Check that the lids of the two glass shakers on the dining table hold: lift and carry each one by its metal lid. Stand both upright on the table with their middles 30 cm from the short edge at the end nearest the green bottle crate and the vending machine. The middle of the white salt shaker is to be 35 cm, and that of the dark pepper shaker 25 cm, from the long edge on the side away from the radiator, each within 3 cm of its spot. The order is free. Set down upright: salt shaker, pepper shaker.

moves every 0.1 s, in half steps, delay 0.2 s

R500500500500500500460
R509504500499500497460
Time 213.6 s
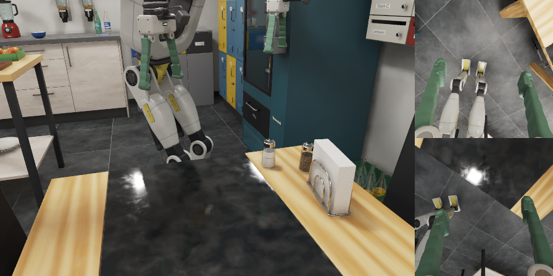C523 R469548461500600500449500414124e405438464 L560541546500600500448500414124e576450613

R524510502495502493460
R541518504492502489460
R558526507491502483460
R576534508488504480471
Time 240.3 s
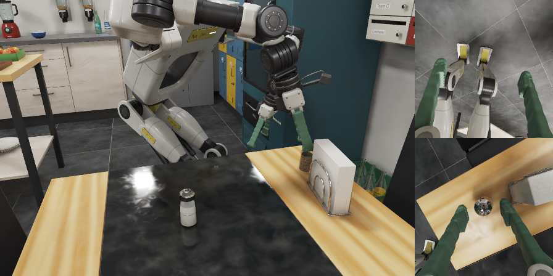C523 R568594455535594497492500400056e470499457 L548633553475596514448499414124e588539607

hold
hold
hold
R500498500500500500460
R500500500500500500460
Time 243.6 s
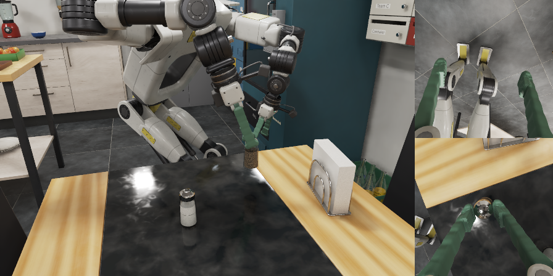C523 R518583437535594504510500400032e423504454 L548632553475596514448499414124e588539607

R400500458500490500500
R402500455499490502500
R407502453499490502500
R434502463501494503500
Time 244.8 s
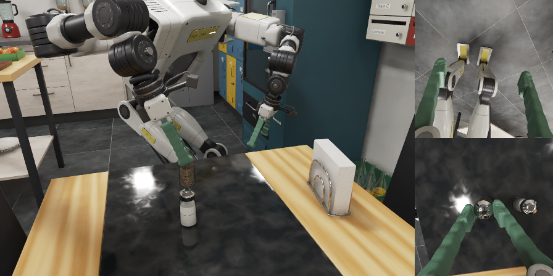C523 R484584419535594508522500402032e403515459 L548633553475596514448499414124e588539607

R439506450499492502500e501472503
R434510438499492502500e516448500
R433514426499492502500e536426497
R443520425499492502500e551428494
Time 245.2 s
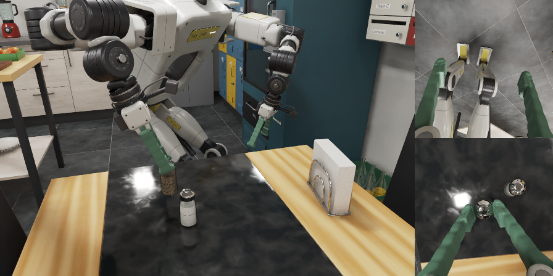C523 R471585409534593510527501404032e404508460 L548633553475596514448499414124e588540607

R462526433497494501500e561452488
R478532449
R489536466
R496530482498500499500
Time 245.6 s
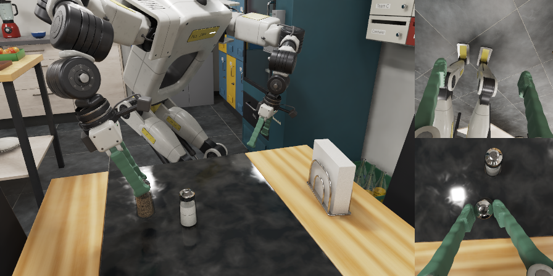C523 R462590395533594512532501405032e416498457 L548633553475596514448499414124e588540607

R501518494
R503508499500500500500
hold
hold
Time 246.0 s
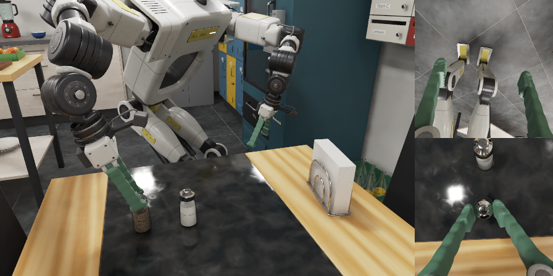C523 R462595393533594511532500405032e418500456 L548632553475596514448499414124e588540607

R499504502500500500530
hold
hold
hold
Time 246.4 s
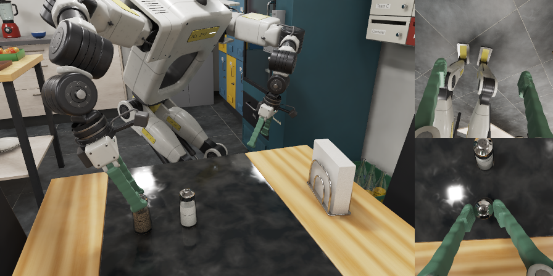C523 R462595393533594511532500405043e418500456 L548633553475596514448499414124e588540607

hold
hold
R500498500
R497486498
R490470497
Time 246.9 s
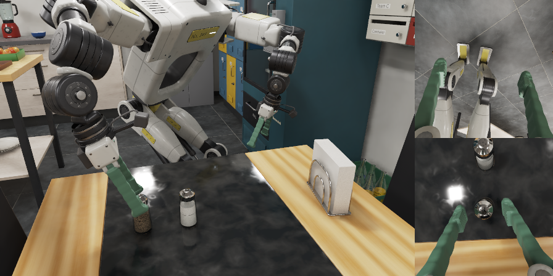C523 R462595393533594511532500405062e418500456 L548633553475596514448499414124e588540607

R485450494
R481432494
R481422494
R484420496
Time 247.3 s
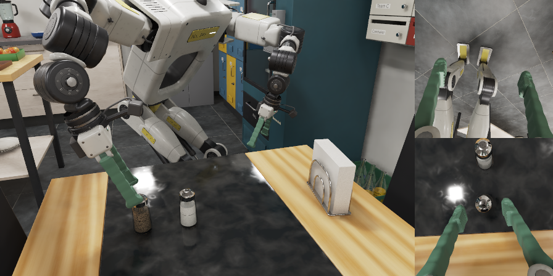C523 R459585392533594511532500405062e419495457 L548633553475596514448499414124e588540607

R489432496
R493446496
R497470498
R499490502
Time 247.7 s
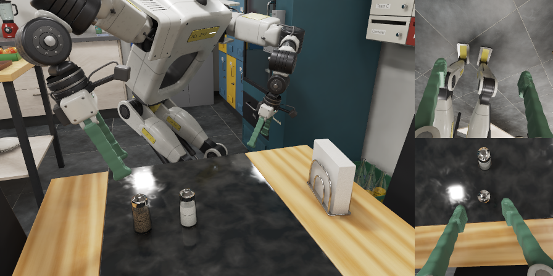C523 R456569391533594511532500405062e423487459 L548633553475596514448499414124e588540607

hold
R500500500
hold
hold
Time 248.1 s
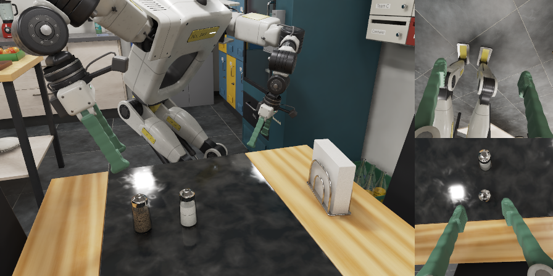C523 R456569391533594511532500405062e424486459 L548633553475596514448499414124e588540607

hold
hold
hold
hold
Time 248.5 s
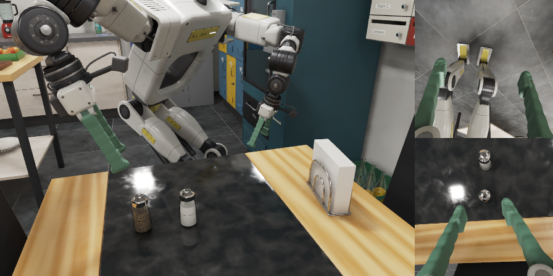C523 R456569391533594511532500405062e424486459 L548633553475596514448499414124e588540607

hold
hold
hold
hold
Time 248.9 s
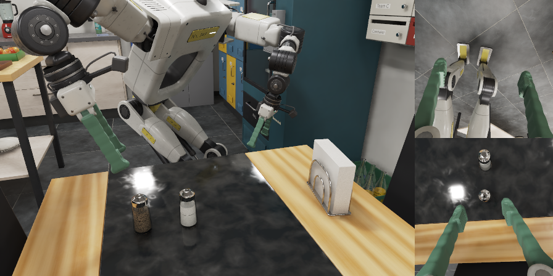C523 R456569391533594511532500405062e424486459 L548633553475596514448499414124e588540607

done
